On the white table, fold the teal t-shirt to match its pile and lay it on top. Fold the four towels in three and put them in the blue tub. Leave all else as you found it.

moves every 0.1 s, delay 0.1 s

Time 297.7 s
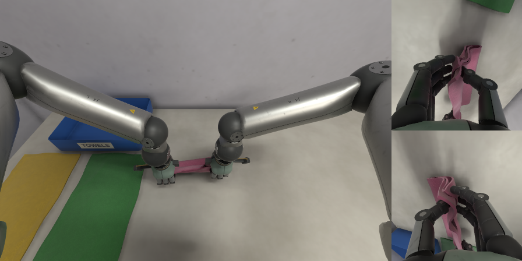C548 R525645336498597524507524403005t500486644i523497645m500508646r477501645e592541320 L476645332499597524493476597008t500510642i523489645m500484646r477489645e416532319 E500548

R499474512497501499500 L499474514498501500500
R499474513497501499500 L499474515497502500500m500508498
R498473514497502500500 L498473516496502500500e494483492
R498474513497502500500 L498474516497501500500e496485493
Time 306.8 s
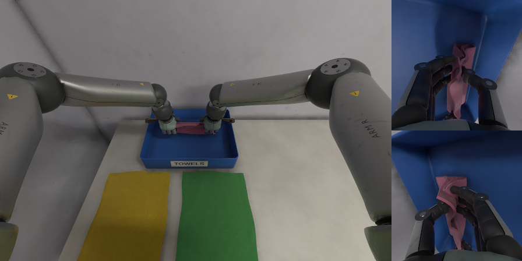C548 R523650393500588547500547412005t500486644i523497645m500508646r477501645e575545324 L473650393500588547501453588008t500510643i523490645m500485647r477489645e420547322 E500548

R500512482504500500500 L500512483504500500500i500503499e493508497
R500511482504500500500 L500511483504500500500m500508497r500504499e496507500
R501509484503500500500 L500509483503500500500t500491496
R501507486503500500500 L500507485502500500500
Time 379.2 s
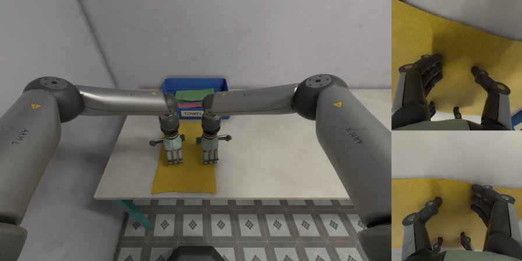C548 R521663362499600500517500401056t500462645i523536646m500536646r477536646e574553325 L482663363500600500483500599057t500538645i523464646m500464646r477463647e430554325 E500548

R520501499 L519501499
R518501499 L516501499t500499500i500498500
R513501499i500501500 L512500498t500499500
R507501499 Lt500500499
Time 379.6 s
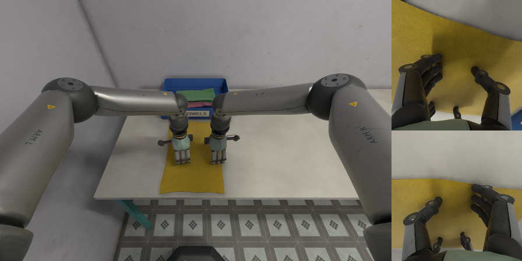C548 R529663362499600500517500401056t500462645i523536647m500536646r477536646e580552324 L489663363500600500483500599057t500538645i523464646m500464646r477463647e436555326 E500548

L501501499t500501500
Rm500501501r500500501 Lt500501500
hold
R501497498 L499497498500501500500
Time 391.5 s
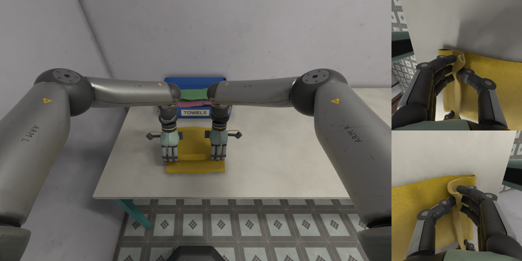C548 R528655355500595470499470405008t500488644i523511646m500514647r477512646e569550325 L477655353500595470501530595008t500512644i523488646m500487647r477489646e434550325 E500548

R500498502504500500500t500494501i500503500m500500499r500503500 L500498502503500500500t500505501i500498500m500500499r500498500
R500498502504500500500t500494500i500505500m500504500r500505500 L500499502503500500500t500505500i500495500m500496500r500495500
R501498502503500500500t500499500i500501500m500501500r500501500 L500499503503500500500t500501500i500498500m500498500r500498500
R500498502503500500500t500497500i500504500m500505501r500504500 L500498503503500500500t500504500i500495500m500495500r500495500
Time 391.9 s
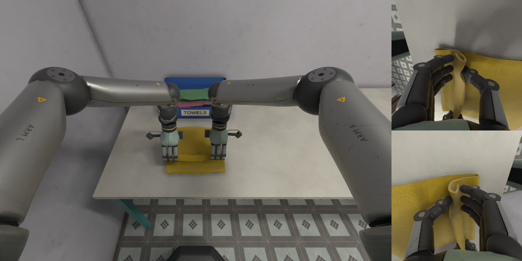C548 R528655357500597474499474403016t500481645i523516647m500516646r477516647e571549325 L477655355500597474501526597015t500517645i523484646m500485647r477484646e432549325 E500548

R500498503503500500500t500499500i500502500m500502500r500502500 L500498502503500500500t500501500i500498500m500498500r500498500
R500498502503500500500t500495500i500505500m500506500r500505500 L500498502503500500500t500505500i500495500m500495500r500495500
R500498502503500500500t500499500i500501500m500501500r500501500 L500498502503500500500t500502500i500499500m500499500r500499500
R500495503504500500500t500496500i500504500m500504500r500504500 L500494503504500500500t500505500i500496500m500496500r500496500
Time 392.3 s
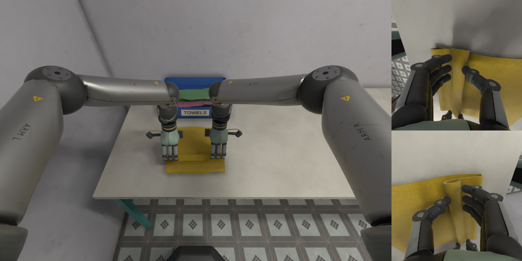C548 R528654359500598479499479402023t500479645i523519647m500520646r477520647e572548325 L477654357500598479501521598022t500521645i523481646m500481646r477481647e431548325 E500548

R500492504505500500500t500499500i500501500m500501500r500501500 L500491505505500500500t500502500i500499500m500499500r500499500
R501490507505500500500t500495500i500505500m500505500r500505500 L500489509505500500500t500505500i500495500m500495500r500495500
R501489509504500500500t500499500i500501500m500501500r500501500 L500489512505500500500t500501500i500498500m500498500r500499500
R500489512504500500500t500496500i500504500m500504500r500504500 L500490515505500500500t500504500i500495500m500495500r500496500
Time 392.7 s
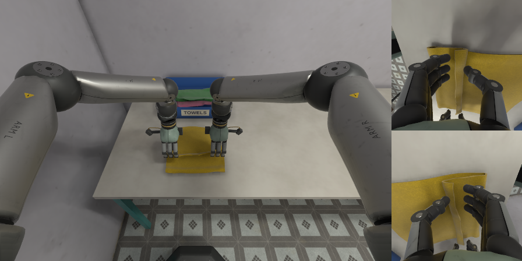C548 R528650362500599485500485401029t500476645i523523647m500523647r477523647e574545324 L477650361500599486501514599029t500524645i523478647m500478647r477478647e429545324 E500548

R500491514505500500500t500499500i500501500m500501500r500501500 L500492516504500500500t500501500i500499500m500499500r500499500
R500494514505500500500t500495500i500504500m500504500r500504500 L500494516504500500500t500505500i500496500m500496500r500495500
R500496514505500500500t500499500i500501500m500501500r500501500 L500496516505500500500t500502500i500499500m500499500r500499500
R500497512505500500500t500496500i500504500m500504500r500504500 L500497514505500500500t500505500i500496500m500496500r500496500
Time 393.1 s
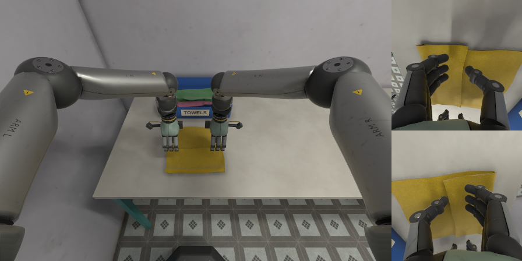C548 R528648369500600492500492400034t500473645i523525647m500525647r477525647e573544324 L477648369500600492501508600035t500527645i523475647m500475647r477475647e431544324 E500548

R500498509505500500500t500493500i500507500m500506500r500506500 L500498511505500500500t500507500i500493500m500493500r500493500
R500498504t500490500i500510500m500510500r500510500 Lt500510500i500490500m500490500r500490500
R500499501t500490500i500509500m500509500r500509500 L500499501t500509500i500491500m500491500r500491500
hold
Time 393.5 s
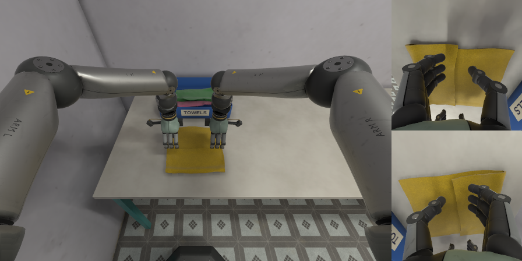C548 R528647372500600497500497400049t500466645i523533647m500533647r477533647e573543324 L477647372500600496501504600051t500535645i523466647m500467647r477467647e431544324 E500548

hold
hold
L500499498 B506500500
B517500500
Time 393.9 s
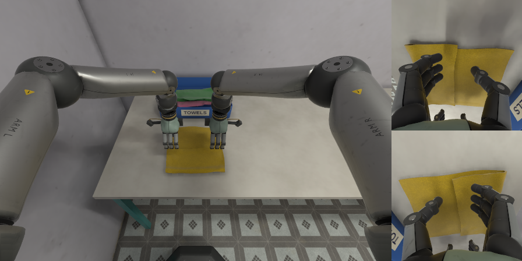C548 R528647372500600497500497400056t500462645i523536647m500536647r477536647e573544325 L477647373500600497501503600056t500538645i523464647m500464647r477464647e431544325 E500548

B528499500
B536499500
B541499500
R501499499 B541499499
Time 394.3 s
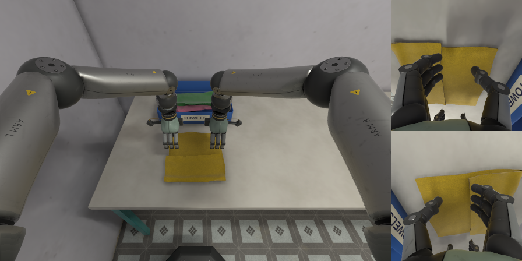C548 R528648372500600496500496400056t500462645i523536647m500536647r477536647e573544324 L477648373500600496501504600056t500538645i523464647m500464647r477464647e432544324 E500548

B537499499
B531499500
B521500500
B510500500
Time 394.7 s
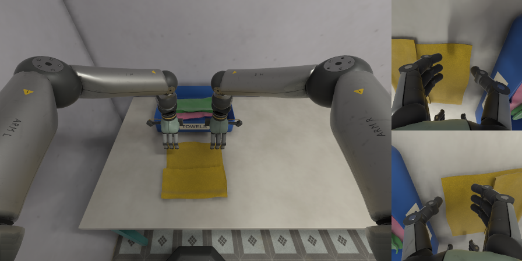C548 R528648371500600496500496400056t500462645i523536647m500536647r477536647e574543323 L477648371500600496501504600056t500538645i523464647m500464647r477464647e431543323 E500548

hold
hold
hold
hold
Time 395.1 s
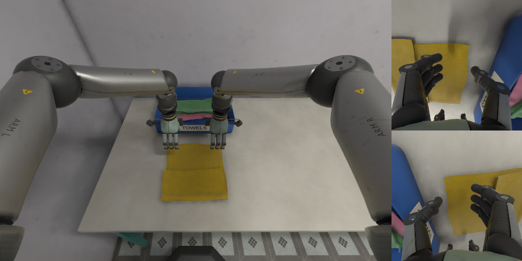C548 R528647372500600497500497400056t500462645i523536647m500536647r477536647e574543325 L477647372500600497501503600056t500538645i523464647m500464647r477464647e431543325 E500548

hold
hold
hold
hold
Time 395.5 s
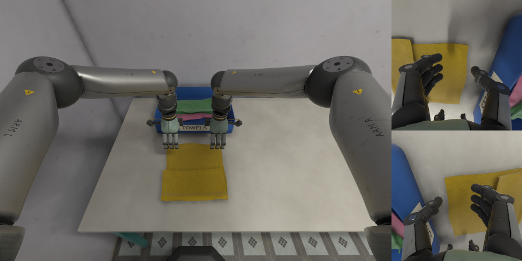C548 R528648372500600496500496400056t500462645i523536647m500536647r477536647e573543324 L477648372500600496501504600056t500538645i523464647m500464647r477464647e431544324 E500548

R500503498 L499503498
R500508498 L499508499
R500512499499500500500 L499512499499500500500
R500513499 L498513499
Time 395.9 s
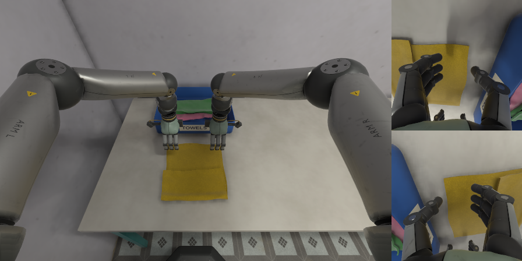C548 R528651372500600496500496400056t500462645i523536647m500536647r477536647e573546325 L477651372500600496501504600056t500538645i523464647m500464647r477464647e432546325 E500548

R500514498 L498514499
R500514498500500500500 L498514499500499500500
R500514497 L499515498
R500513498 L499514499
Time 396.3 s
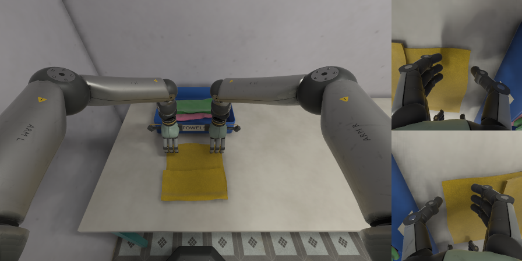C548 R528657371500600495500495400056t500462645i523536647m500536647r477536647e571550325 L477657372500600495500505600056t500538645i523464647m500464647r477464647e433550325 E500548

R500511499 L500511498
R500510498t500502500i500498500m500498500r500498500 L500509498t500498500i500502500m500502500r500502500
R500505498500500500500i500499500m500499500 L500504498t500497500i500501500
R500501497t500507499i500496500m500496500r500496500 L500501497t500493499i500503500m500503500r500504500
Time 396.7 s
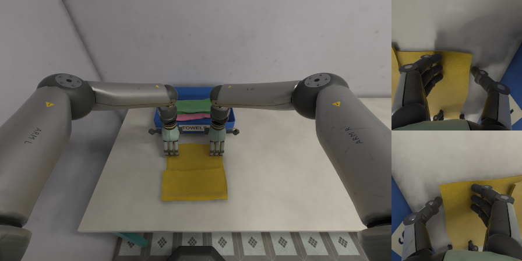C548 R528661371500600495500495400055t500462645i523535647m500535647r477535647e570553325 L476661372500600495500505600055t500537645i523464647m500465647r477465647e433553325 E500548

R501501496t500512498i500494499m500494499r500494499 L500501496t500488498i500506499m500506499r500506499
R501501495t500515497i500492499m500493499r500493499 L500501496t500486497i500508499m500507499r500507499
R501500496t500513498i500492499m500492499r500492499 L500500496t500487497i500508499m500508499r500508499
R500500496t500510498i500492499m500493499r500492499 L500499496t500490498i500508499m500508499r500508499
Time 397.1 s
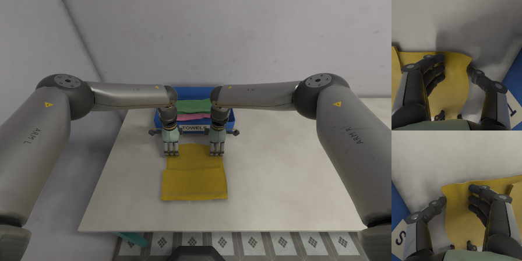C548 R528661370500600495500495400037t500474643i523529646m500529646r477529646e571553325 L477662371500600495500505600037t500525643i523471646m500471646r477471646e433553325 E500548

R500499496t500508498i500493499m500493499r500492499 L500499496t500492498i500507499m500507499r500507499
R500499496t500507498i500493499m500493499r500493499 L500500497t500493499i500507499m500507499r500507499
R500499497t500506499i500494500m500494500r500494500 L500500497i500506500m500506500r500506500
R500500497t500505500i500495500m500495500r500495500 L500499496t500495500i500505500m500505500r500505500
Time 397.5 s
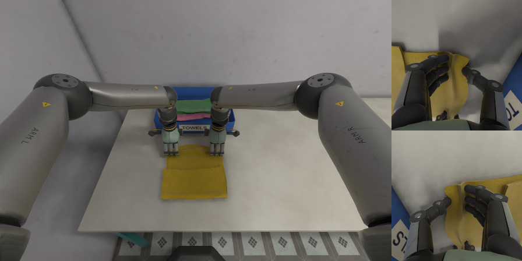C548 R528661369500600495500495400021t500482641i523521645m500521645r477521645e572552325 L476662370500600495500505600021t500517641i523478645m500479645r477479645e432553325 E500548

R500499496t500505500i500496500m500496500r500495500 L500499496t500495500i500504500m500504500r500505500
R500499496t500505500i500495500m500495500r500495500 L500500496t500495500i500504500m500504500r500504500
R500500496t500505500i500496500m500495500r500495500 L500500496t500495500i500504500m500504500r500504500
Rt500504499i500496499r500496499 L500499496i500504500m500504500r500504500
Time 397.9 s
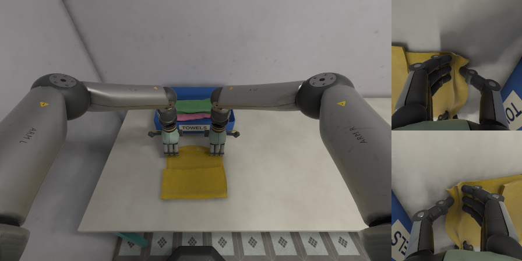C548 R528661368500600495500495400011t500487641i523516645m500517645r477516645e573552325 L476662369500600495500505600012t500512641i523483645m500483645r477483645e431552325 E500548

R501500496t500505499i500496499m500495499r500496499 L500499496t500496499i500504499m500505499r500504499
R501500496i500496499r500496499 L499500496t500496499i500504500r500504500
R501499496i500497500m500496499 L499500497t500496499i500504500m500504500r500504500
R500499496t500503500i500497501r500497500 L500499497t500496499m500504500r500503500
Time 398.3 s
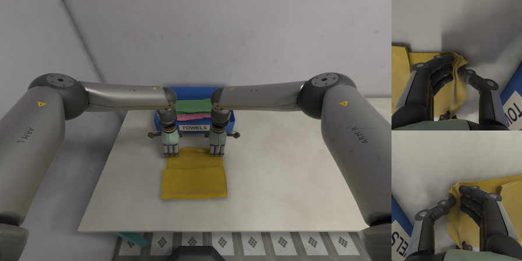C548 R528661367500600495500495400006t500490641i523512644m500514645r477512644e574552325 L476661367500600495500505600006t500510641i523487645m500486645r477488645e430552325 E500548

R500500496m500496500 L500499496t500496499m500505499r500503499
R500500496t500504499i500498500r500498500 L500500496t500495499i500503500m500505499
R500500496t500504499i500497500m500495499r500497500 L500500496m500505499r500503500
R500500496t500505499m500494499 L500500496
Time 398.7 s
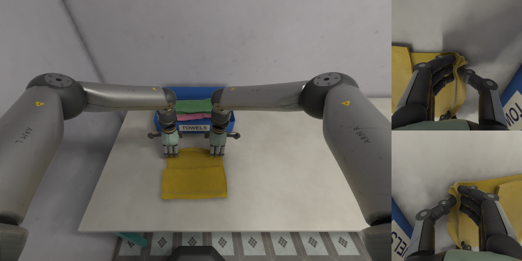C548 R528661366500600495500495400005t500491642i523510645m500513646r477511645e575552325 L476661366500600495500505600005t500509642i523490645m500486646r477490644e429552325 E500548

Lt500494498i500502499m500506498
Rt500506498i500498499r500497499 Li500502499r500503499
Ri500497499m500494498 Lm500507498
Rm500493498r500497499 Li500502500
Rt500506498
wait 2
R501495497502500500500t500507498 L500495497502500500500i500502499
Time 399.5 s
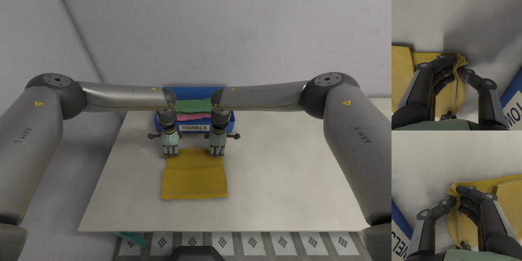C548 R528661365500600495500495400004t500491642i523508645m500513646r477508645e575552325 L476661366500600495500505600005t500509642i523491645m500487646r477491645e429552325 E500548

R501490495504500500500 L500489494504500500500t500493497
R500486493506500500500t500507497r500497500 L500484492506500500500r500503499
R500485491506500500500t500507497i500497500m500492498 L500483491506500500500
R500485489507500500500 L499484489506500500500
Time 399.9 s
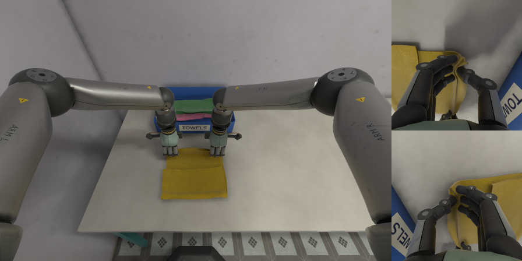C548 R528656363500600503500503400004t500491643i523508645m500513647r477508645e581548323 L477656363500600503500497600005t500509642i523492644m500486646r477492645e423548323 E500548

R500485488507500500500t500508496r500497499 L500484487507500500500
R500486487507500500500i500497499m500491497r500497499 L500485485508500500500
R501487485508500500500 L500486484508500501500
R500489482508500500500e510490496 L500488482508500501500e491489496
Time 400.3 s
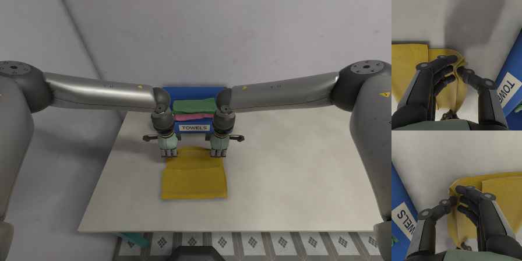C548 R528650358500599514500514401003t500491643i523506645m500512647r477507645e587544321 L477650358500599514500486599005t500509642i523492644m500487646r477492645e417543321 E500548

R501489482508500500500 L500488480508500500500
R500491480508500500500 L500491478508500500500
R500493479508500500500 L499493478508500500500
R500495479508500500500 L499495477509500500500m500507498
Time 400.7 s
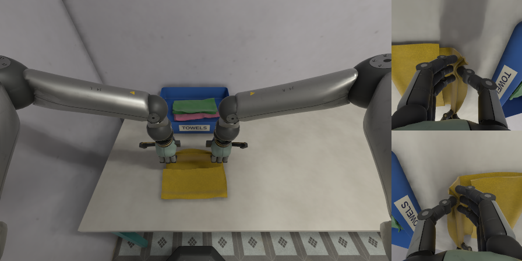C548 R528647350500596526500526404003t500491643i523506645m500512647r477506645e590540320 L476646349500596527500473596004t500509642i523492644m500487646r477492645e413540319 E500548

R500497479509500500500 L500497477509500500500
R501499478509501500500 L500500477508500500500
R501502478508500499500 L500502477508500501500
R500505478508500499500 L499505477508500501500e515504506
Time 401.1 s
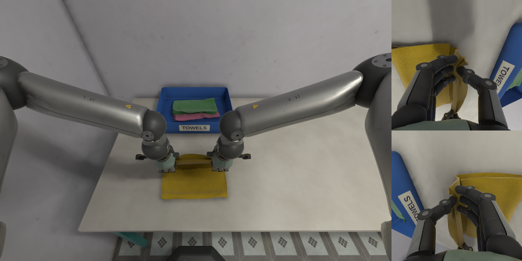C548 R528646341500592539500539408002t500492643i523506645m500512647r477506645e589541321 L476645340500592539500461592004t500509642i523492644m500487646r477492645e414541320 E500548

R501506479508500499500 L500507478508500500500e518506507
R501506480508500500500 L500508479508500500500
R501508481507501500500e476508507 L500509480507500500500
R500510483507501500500 L499510483507500501500
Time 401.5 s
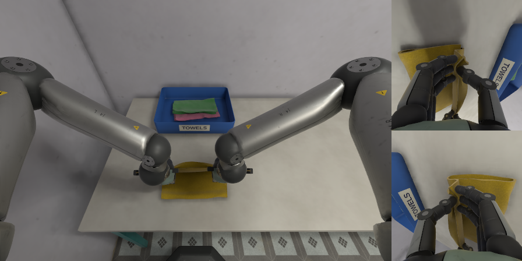C548 R528649333500587549499549413002t500492643i523506645m500512647r477506645e581544323 L476649331501587549500451587004t500508642i523492644m500487646r477492645e422544323 E500548

R500510485506500499500 L499511485507500501500e534509508
R501510487506500499500e472512505 L500512487506500500500e539501506
R501510489505500500500t500508497e471508504 L500510489505500500500m500507498e539499505
R500506493503500500500 L500505493
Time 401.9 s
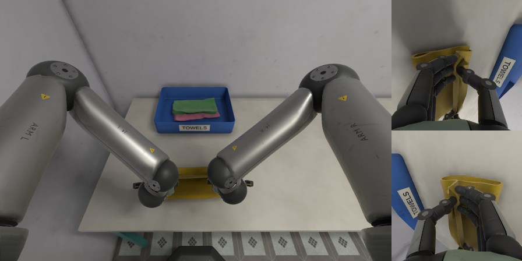C548 R527654328500582557500557418002t500492643i523506645m500512647r477506645e568548326 L476654326501582557500443582003t500508642i523492644m500487646r477492645e438546326 E500548

Li500502500
Rt500508496i500498499r500497499 L499500499
hold
hold
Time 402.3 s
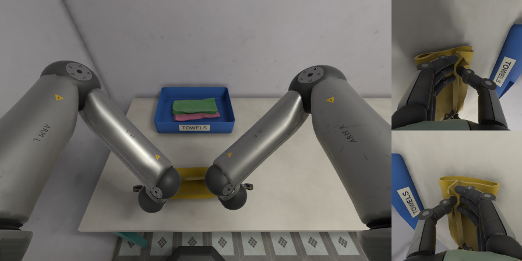C548 R527654327500582557500557418002t500492643i523505645m500512647r477506645e567548326 L476654326501582557500443582003t500508642i523493645m500487646r477492645e440546326 E500548

hold
R500500496e496498500 L500500496
R500501494e491496500 L500501494
R500500494498500500500t500505498i500499500m500493498r500499500 L499501493498500500500t500494498r500502500
R500499494496500500500t500499500i500504501m500497499r500503501 L500500494496500500500t500495498i500500499
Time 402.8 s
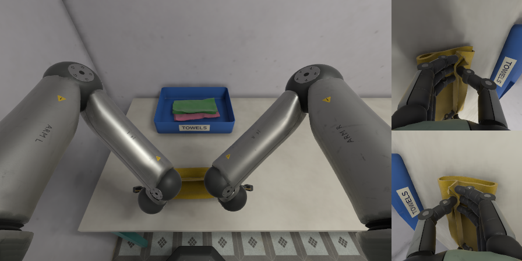C548 R527655326500582557500557418002t500492643i523505645m500512647r477506645e564547326 L476655325501582557500443582003t500508642i523494645m500487646r477492645e440547326 E500548

R501500494494500500500t500493502i500508502m500501500r500507502 L500499494495500500500t500498499i500498500m500505498r500500501
R501500495494500500500t500495502i500506502m500500499r500506502 L500499494494500500500t500503501i500495501m500502499r500497501
R500499495494500500500t500491502i500507501m500504500r500508501 L501499494494500500500t500509502i500491502m500497500r500492501
R499499494494500500500t500496501i500502500m500501500r500503500 L501499495494500500500t500507502i500494502m500499500r500495501
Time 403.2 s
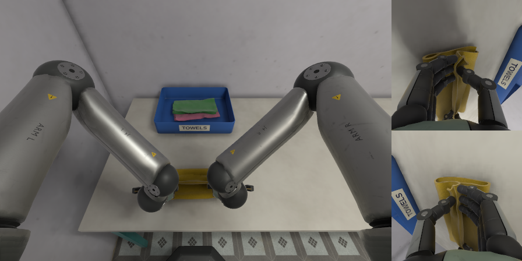C548 R528655324500587550500550413007t500487645i523512647m500512647r477512647e570546325 L476655322500587550500450587005t500510643i523491645m500487646r477491646e434545325 E500548

R499499494494500500500t500495500i500505500m500504500r500504500 L500500495494500500500t500510502i500493501m500495500r500493500
R499499495494500500500t500499500i500501500m500501500r500501500 L501500495494500500500t500504501i500497501m500498500r500497500
R500500495494500500500t500496500i500504500m500504500r500504500 L500499495495500500500t500506500i500495500m500495500r500495500
R500500495494500501500t500499500i500501500m500501500r500501500 L500499494495500500500t500502500i500498500m500498500r500498500
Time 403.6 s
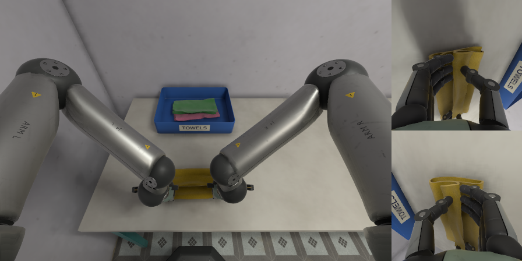C548 R527655322501591542500542409014t500483645i523515647m500515647r477515647e575545325 L476656320500591542501458591016t500518645i523484646m500484646r477484646e430544325 E500548

R500499495495500501500t500496500i500505500m500505500r500504500 L500500494494500500500t500505500i500495500m500495500r500495500
R500499495494500500500t500499500i500501500m500501500r500501500 L501500495494500500500t500502500i500498500m500498500r500498500
R499499493492500500500t500496500i500504500m500504500r500504500 L501499493492500499500t500505500i500495500m500495500r500495500
R500499492491500500500t500499500i500501500m500501500r500501500 L500499491490500499500t500502500i500498500m500498500r500498500
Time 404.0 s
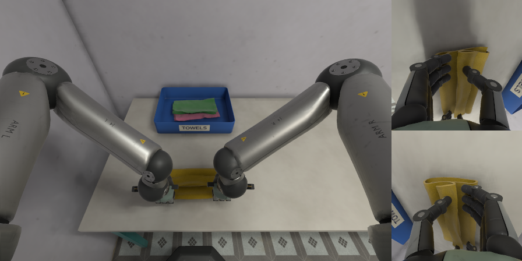C548 R527656320500594533499533406020t500480645i523518647m500518647r477518647e580544324 L476656318500594534501466594024t500521645i523480646m500480646r477480646e424543323 E500548

R500499491490500500500t500496500i500504500m500504500r500504500 L500499491490500500500t500505500i500495500m500495500r500495500
R500498491490500500500t500493500i500507500m500507500r500506500 L500498492490500500500t500507500i500493500m500493500r500493500
R500494493492500500500t500490500i500510500m500510500r500510500 L501493494492500500500t500509500i500491500m500491500r500491500
R500489496495500500500t500490500i500509500m500509500r500509500 L500489496495500500500
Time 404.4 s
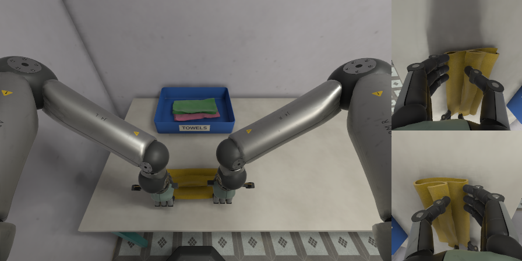C548 R527655316500598519500519402029t500476645i523523647m500523647r477523647e585543322 L476655315500598519501481598034t500527645i523475646m500475647r477475646e419542322 E500548

R500487497497500500500e505488497 L500487497497500500500e497487497
R500487497497500500500e504488497 L500488496497500500500
R500492497 L500492497
R500497499i500501500m500501500
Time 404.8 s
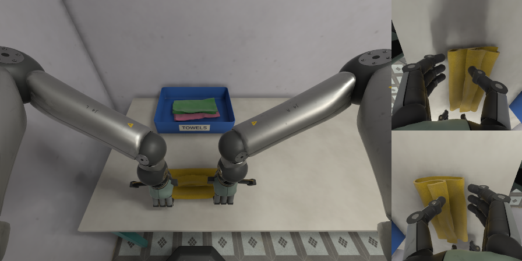C548 R527650315500599514499514401044t500468645i523530647m500530647r477530647e586538321 L476650313500599515501485599045t500532645i523469646m500469647r477469646e418537321 E500548

hold
hold
hold
hold
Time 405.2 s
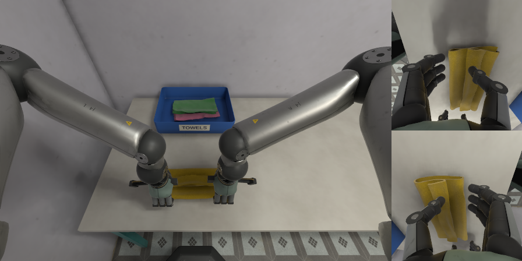C548 R527650315500599514499514401045t500467645i523531647m500531647r477530647e586538321 L476650313500599514501486599046t500532645i523469646m500469647r477469646e418537321 E500548

R500501501t500497500i500503500m500503500r500503500 L501501501t500503500i500497500m500497500r500497500
R499502503t500499500i500501500m500501500r500502500 L501502503t500502500i500498500m500498500r500498500
R498504504t500496500i500504500m500504500r500505500 L501504504501500500500t500505500i500495500m500495500r500495500
R498505504501500500500t500499500i500501500m500501500r500501500 L502506504t500502500i500499500m500499500r500498500
R498507503t500496500i500504500m500504500r500504500 L502507504501500500500t500505500i500496500m500496500r500496500
